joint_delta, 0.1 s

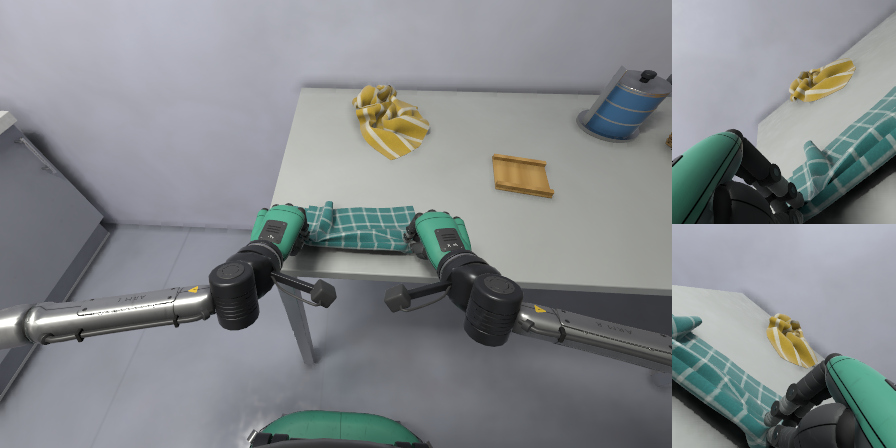R joints 43 61 -78 132 -18 -62 88, 444 -119 39, 46 9 -88, 88 12 47, 0, tips 15 41 125, 24 51 126, 6 49 126, -10 43 56, -22 42 51. L joints 45 54 -80 130 -18 -66 86, 447 89 38, 46 -8 -88, -87 13 -47, 0, tips 15 -34 125, 23 -47 125, 5 -47 126, -10 -43 56, -22 -42 51. Torso joints 264. Base. Head 3 46. Camera 124 4 490, 62 4 -79, 5 -100 -1

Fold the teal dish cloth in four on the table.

R493504497503490500504500t502521492i497490496m499492495r500500500l501499500 L494502497502491499503500t502480493i497508497m501508496r500500500l501501500
